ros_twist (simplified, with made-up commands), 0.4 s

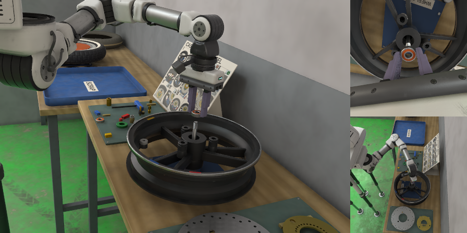R 662 -47 193, 0 0 -100, -48 88 0, 31. Base. Camera 249 -801 541, 38 83 -40, 92 -38 8

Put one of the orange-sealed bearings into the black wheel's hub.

twist: {linear: {x: -0.003, y: -0.003, z: -0.072}, angular: {x: 0.00, y: 0.00, z: 0.00}}
gripper: {position: 0.000}
cmd_vel: {linear: {x: 0.000, y: 0.000}, angular: {z: 0.000}}
